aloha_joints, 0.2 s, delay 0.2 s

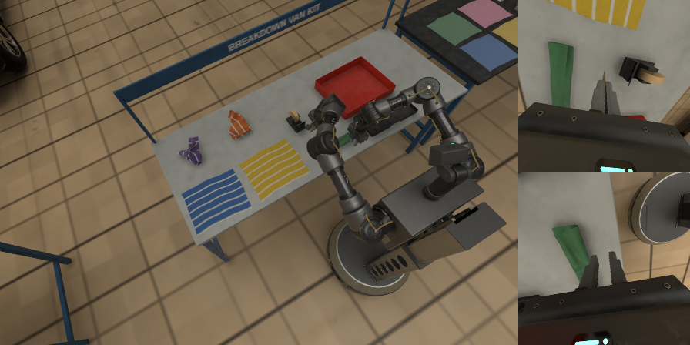R joints 113 8 -111 99 -69 20 90, 504 -68 85, 1 1 -100, -100 -1 -1, 20. L joints 117 4 -117 68 -70 22 65, 661 101 166, 25 0 -97, 97 1 25, 1. Torso joints 606. Base. Camera -21 696 1407, 43 -15 -89, -48 -87 -9
[2.047, 0.070, -2.049, 1.183, -1.228, 0.382, 1.136, 0.01, 1.976, 0.146, -1.936, 1.728, -1.203, 0.344, 1.563, 0.18, 0.606, 0.000, 0.000, 0.000]

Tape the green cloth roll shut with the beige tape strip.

[2.041, 0.061, -2.057, 1.160, -1.226, 0.393, 1.122, 0.00, 1.972, 0.143, -1.941, 1.713, -1.202, 0.348, 1.551, 0.18, 0.605, -0.037, 0.000, 0.000]
